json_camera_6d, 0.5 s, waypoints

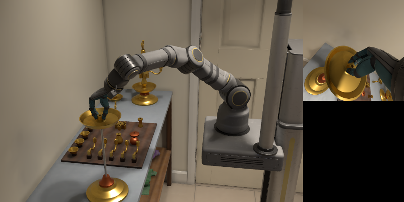R -175 51 1180, 1 91 42, -90 -18 40, 13, tips 12 26 104, 20 51 105, 4 52 105. Base. Camera 857, -2 -91 -42
{"arm": {"position": [-0.175, 0.051, 1.180], "rotation": [-0.443, 0.382, -0.811, -0.897, -0.181, 0.404], "gripper": 0.013, "thumb": [0.012, 0.026, 0.104], "index": [0.020, 0.051, 0.105], "middle": [0.004, 0.052, 0.105]}, "base": [0.000, 0.000, 0.000]}

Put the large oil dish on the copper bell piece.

{"arm": {"position": [-0.175, 0.063, 1.185], "rotation": [-0.442, 0.382, -0.811, -0.897, -0.181, 0.404], "gripper": 0.000, "thumb": [0.014, 0.046, 0.096], "index": [0.018, 0.041, 0.102], "middle": [0.004, 0.041, 0.099]}, "base": [0.000, 0.000, 0.000]}
